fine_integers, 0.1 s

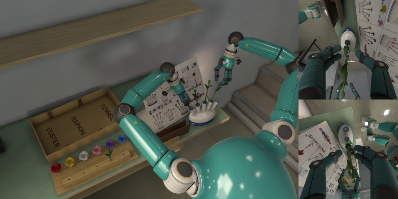R 491 -230 263, -8 25 -96, -99 5 10, 29, tips 0 -24 146, 12 23 147, -12 23 147. L 503 -32 207, -6 -44 -90, 100 -8 -3, 34, tips 0 26 146, 12 -25 147, -12 -25 147. Base. Camera -321 531 1159, 66 -29 -70, -41 -91 -1
49125,-22956,26303,-20548,21932,3675,2933,0,-2354,14581,1152,2293,14675,-1151,2287,14672,50329,-3179,20683,20582,19114,-5115,3413,0,2621,14582,1152,-2504,14676,-1152,-2502,14684,0,0,0

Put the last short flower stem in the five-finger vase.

49933,-23328,28843,-20927,22039,2860,3155,0,-2484,14579,1151,2432,14672,-1152,2429,14671,50450,-1971,22259,20900,19694,-4281,5969,0,3886,14572,1151,-3805,14665,-1152,-3803,14673,-2,13,2
